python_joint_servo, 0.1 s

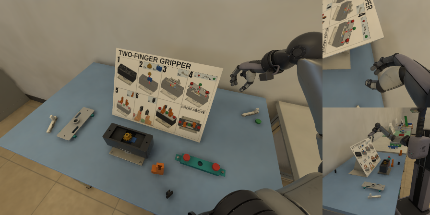R joints 151 101 65 105 -92 -90 2, 398 -423 208, 0 1 -100, 100 6 0, 22, tips 12 22 105, 20 57 105, 5 57 105, -8 34 55. Torso joints 718. Base. Head -20 49. Camera 123 -30 539, 62 -22 -75, -34 -94 0
arm.servo_j([2.637, 1.765, 1.138, 1.834, -1.605, -1.571, 0.044])
arm.gripper.move(0.022)
arm.move_thumb(0.012, 0.022, 0.105)
arm.move_index(0.020, 0.057, 0.105)
arm.move_middle(0.005, 0.057, 0.105)
arm.move_ring(-0.008, 0.034, 0.055)
torso.move(0.718)
base.move(0.000, 0.000, 0.000)
head.move(-0.350, 0.850)

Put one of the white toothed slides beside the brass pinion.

arm.servo_j([2.518, 1.879, 1.117, 1.809, -1.678, -1.438, -0.062])
arm.move_thumb(0.013, 0.022, 0.105)
arm.move_middle(0.005, 0.056, 0.105)
